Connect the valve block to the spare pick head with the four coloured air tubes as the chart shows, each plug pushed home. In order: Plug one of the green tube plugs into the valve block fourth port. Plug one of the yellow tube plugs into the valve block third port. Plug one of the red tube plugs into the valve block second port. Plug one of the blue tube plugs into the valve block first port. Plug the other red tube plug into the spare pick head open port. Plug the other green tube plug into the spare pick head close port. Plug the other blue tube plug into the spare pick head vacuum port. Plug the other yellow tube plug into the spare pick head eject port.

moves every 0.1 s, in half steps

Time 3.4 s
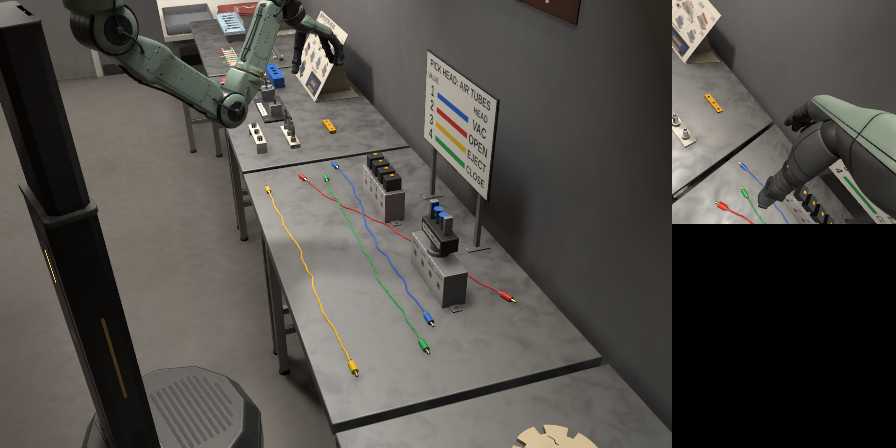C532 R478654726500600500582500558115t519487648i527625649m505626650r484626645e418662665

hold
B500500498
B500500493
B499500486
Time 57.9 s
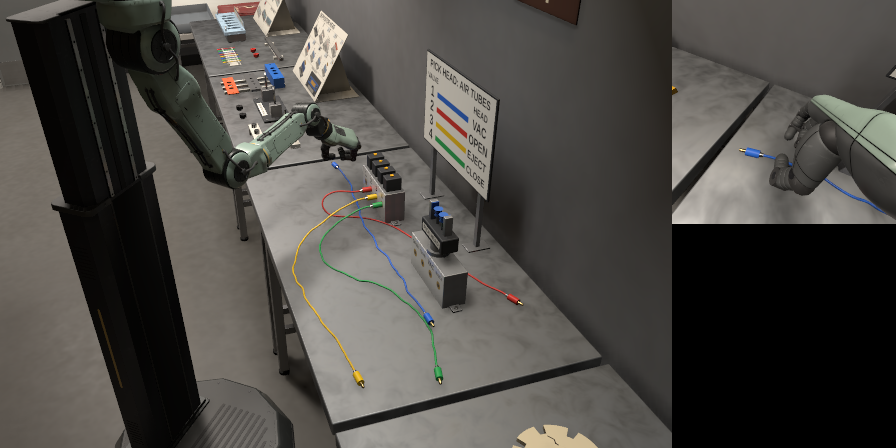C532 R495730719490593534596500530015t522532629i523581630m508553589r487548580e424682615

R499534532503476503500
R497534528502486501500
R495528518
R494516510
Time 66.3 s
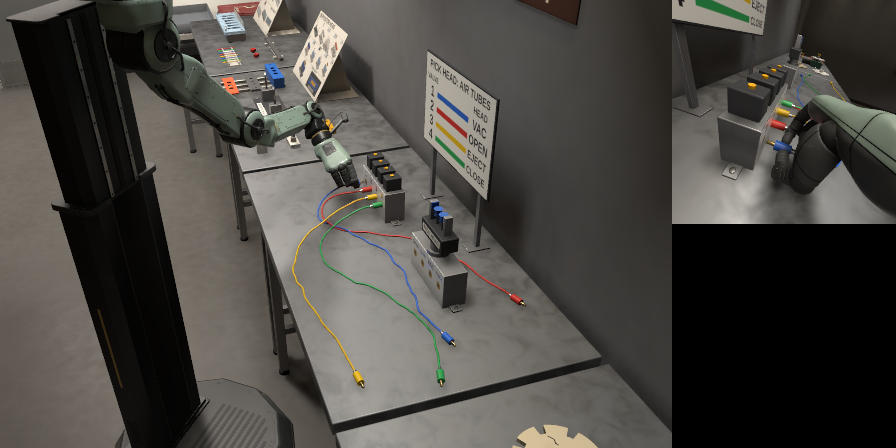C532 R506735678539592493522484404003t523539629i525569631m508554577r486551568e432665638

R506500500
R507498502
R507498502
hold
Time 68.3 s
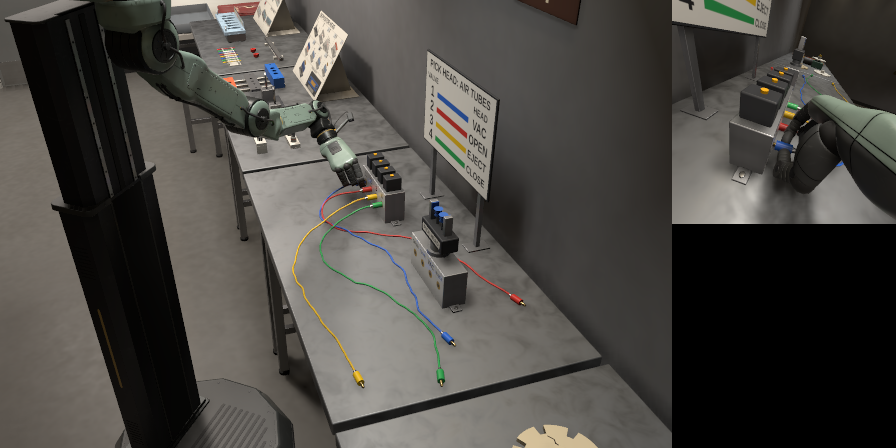C532 R510735679539592493521483404001t522541628i525569631m508554576r486552567e436660642

R517498508
R519498507
R516500506
hold
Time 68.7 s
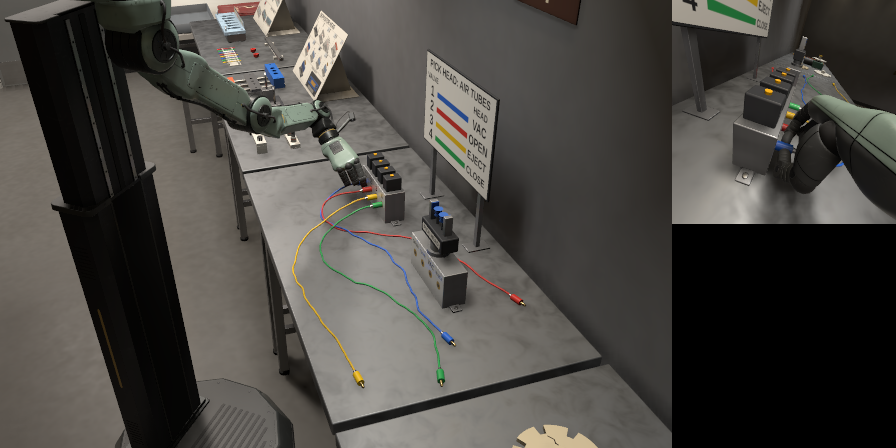C532 R511735679539592493521483404001t521541628i525569631m508554576r486552567e438658643

R514498506
hold
hold
R505500503t503514493i502485491
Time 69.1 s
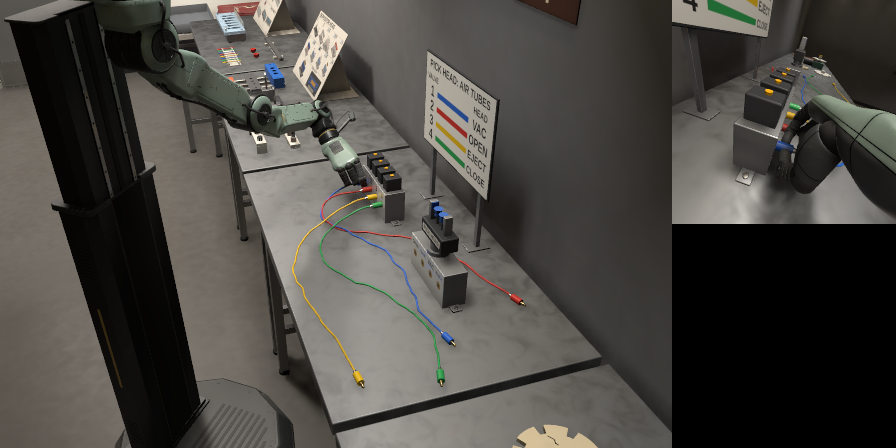C532 R511735679539592493521483404001t521541628i525569631m508554576r486552567e438657643

R498500501t501505498i501494498
R500500500t499500500i499500500
R500500500t499500500
Rt500500499i500501500
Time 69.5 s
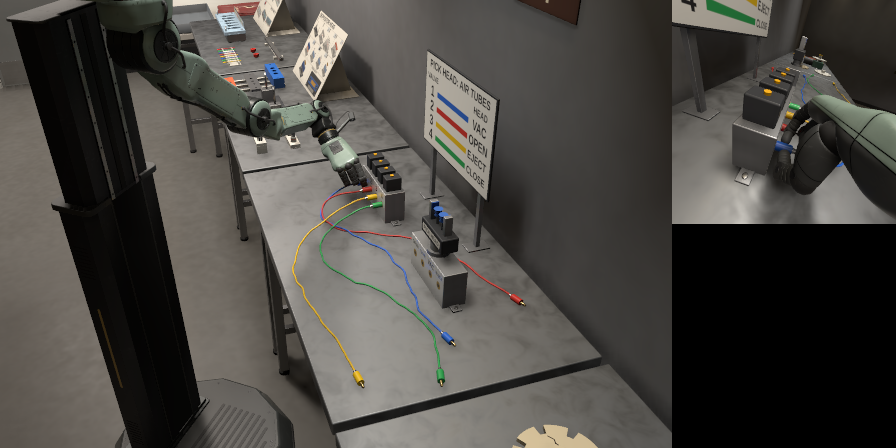C532 R511734679539592493521484404003t521539629i526570632m508554576r486552567e436660642

R499498498t500500499i499501499
R495490497t500497499i499503499
R491478496t500493500i498509499m500499504r500499503
R485464492500498500500t501491501i498510500m500499507r500499506
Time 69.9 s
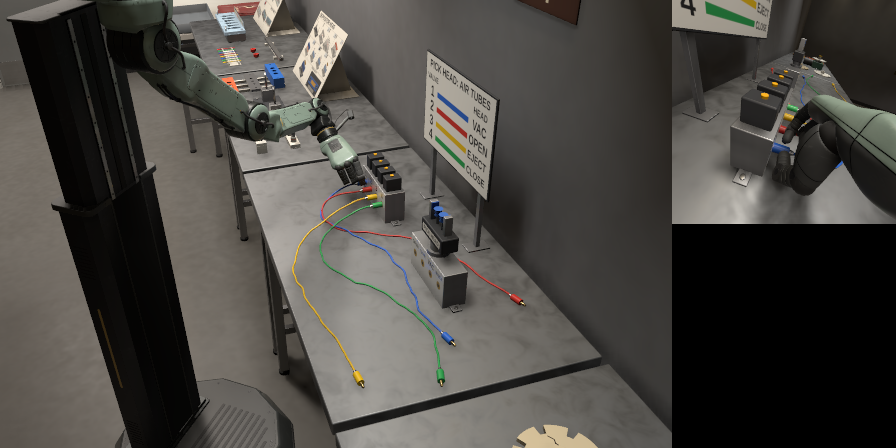C532 R510732679539592493522484404009t521536628i525574631m508553577r486551568e435663640

R482454487498494501500t501495501m500500507r500499506
R484452480496490501500t501499500i499502500m500500507r500499507
R494454471492484502500m500500506r500499506
R502458462490480503500t500501500m500499505r500498505
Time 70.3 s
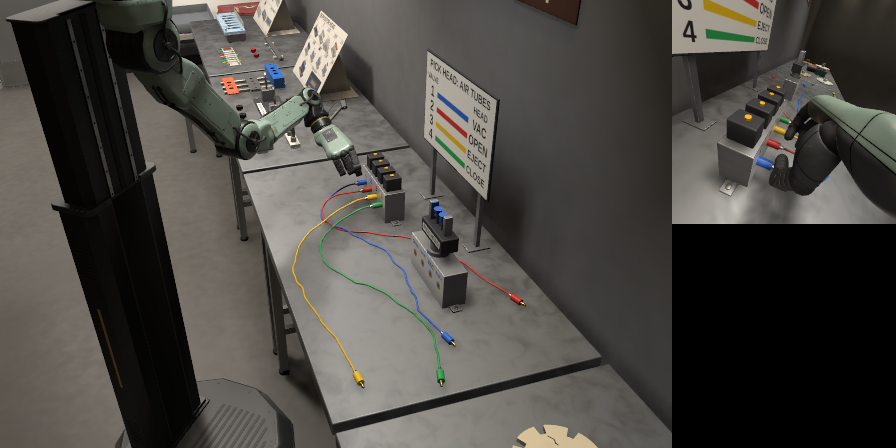C532 R507722674538592494530482406016t522532628i523581631m508553586r486550577e429672631

R507458452488476503500
R515456442487470504500
R523454433487468504500
R531456427487468504500
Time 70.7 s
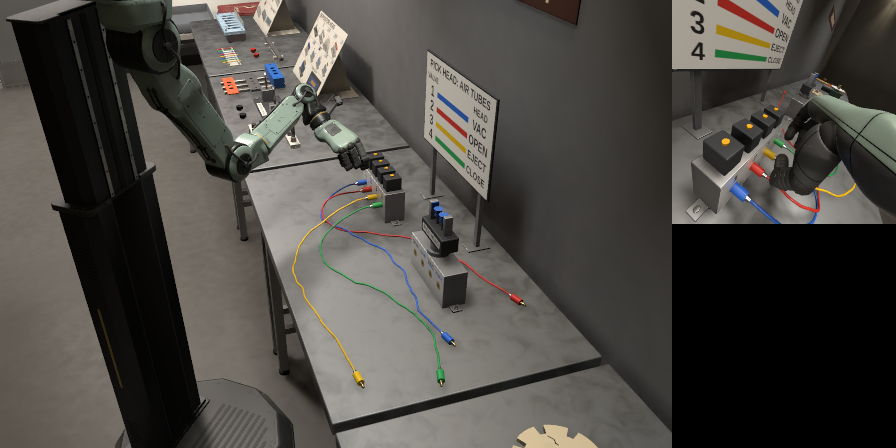C532 R510712662536593494550476417015t522532629i523581631m508552589r486548579e424681617

R538458423485466504500
R544458421484466502500
R547460418486466502500
R551462417487466504500
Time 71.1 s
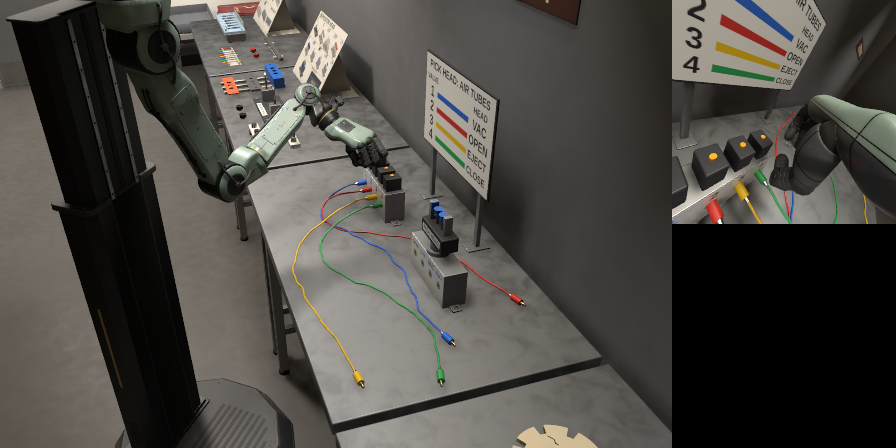C532 R519702645534594494571470436015t522532629i523581631m508552589r486548579e422687603

R556464418487468504500
R558466417487468504500
R558468417487466504500
R558468417487466504500
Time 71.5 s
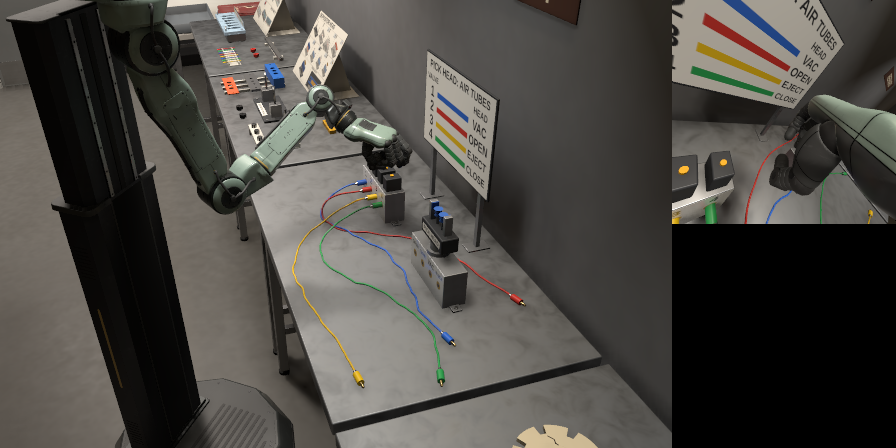C532 R531695626531595493586469460015t522532629i523581631m508552589r486548579e423689594

R560468419486468502500
R562470418488468503500
R562472418488466503500
R564474417487466504500
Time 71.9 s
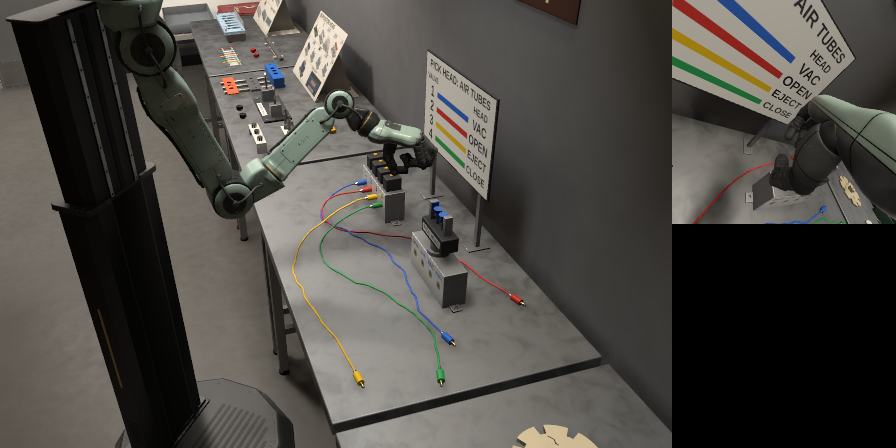C532 R545688608530595491594469487015t522532629i523581631m508552589r486548579e430688588

R564476417487466504500
R564478417488466503500
R564480419489466505500
R564484419489468505500
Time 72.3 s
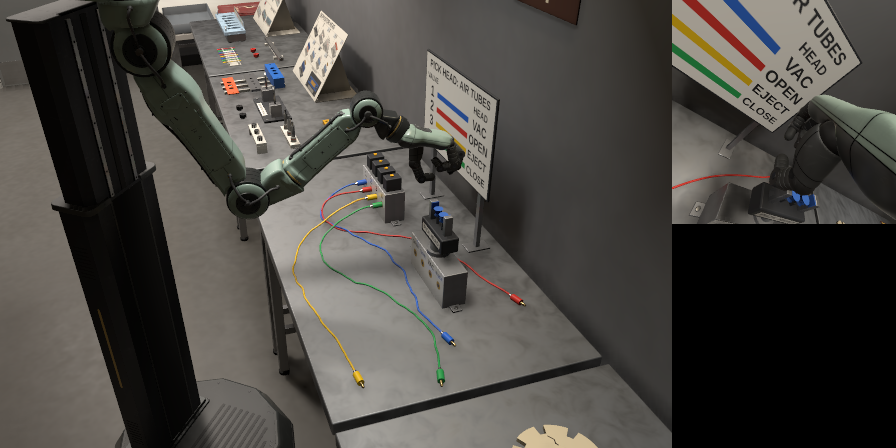C532 R559683590528595489595473515015t522532629i523581631m508552589r486548579e443683580

R565488421488468503500
R566490425488466503500
R567494427488466503500
R565498430487466506500
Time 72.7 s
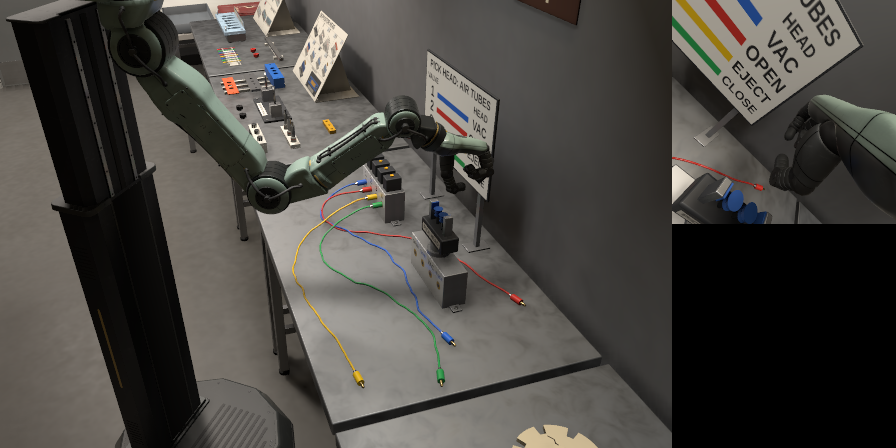C532 R574681573528595487588479542015t522532629i523581631m508552589r486548579e458674570

R565502436489466505500
R561504443488468503500
R554506447488470503500
R548510455490472503500
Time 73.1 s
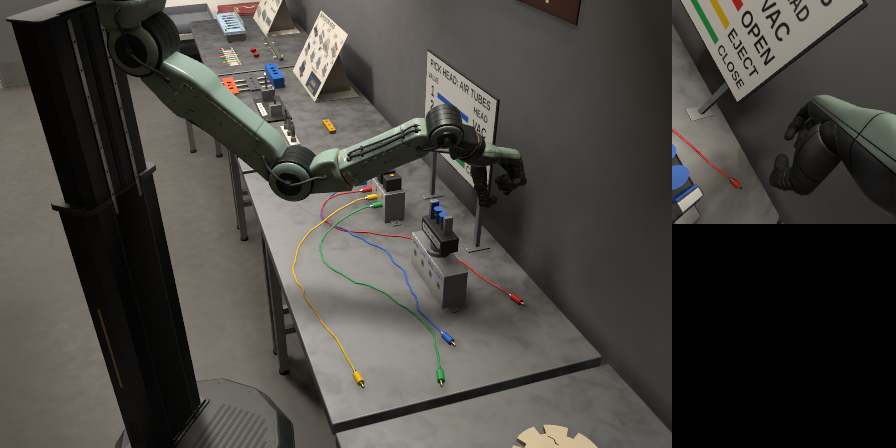C532 R587682559528595485576488564015t522532629i523581631m508552589r486548579e472660561

R543512461490474503500
R538514466490474503500
R533516470491476505500
R525518478493482504500
